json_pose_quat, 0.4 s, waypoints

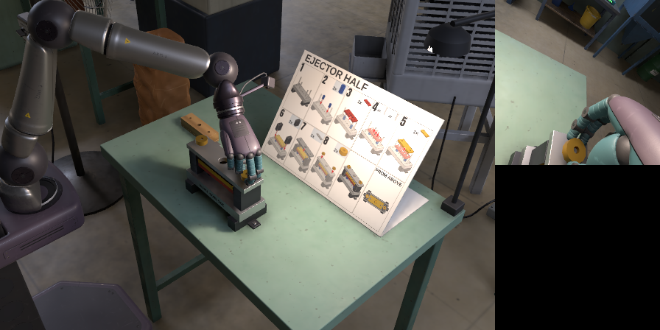R 424 -391 144, -1 -2 -100, -31 -95 3, 19, tips 8 28 123, 23 62 124, 6 63 125, -10 40 59, -21 40 53. Base. Camera -164 -1069 918, 50 58 -64, 76 -65 0
{"arm": {"position": [0.424, -0.391, 0.144], "rotation": [0.013, 0.987, -0.157, -0.001], "gripper": 0.019, "thumb": [0.008, 0.028, 0.123], "index": [0.023, 0.062, 0.124], "middle": [0.006, 0.063, 0.125], "ring": [-0.010, 0.040, 0.059], "little": [-0.021, 0.040, 0.053]}, "base": [0.000, 0.000, 0.000]}

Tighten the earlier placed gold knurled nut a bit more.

{"arm": {"position": [0.423, -0.392, 0.145], "rotation": [0.012, 0.985, -0.174, -0.003], "gripper": 0.004, "thumb": [0.022, 0.060, 0.110], "index": [0.021, 0.050, 0.120], "middle": [0.005, 0.047, 0.118], "ring": [-0.010, 0.042, 0.056], "little": [-0.021, 0.042, 0.051]}}
